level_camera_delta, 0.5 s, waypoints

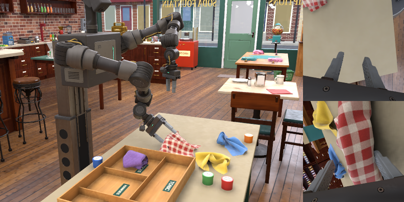R 92 599 1463, 75 58 -31, -53 82 22, 79. L 114 407 1730, -1 100 1, -60 -1 80, 40. Base. Camera 657, 0 26 96, 100 0 0

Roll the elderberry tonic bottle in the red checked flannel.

R493485503501500502502 L500500500 B500500500
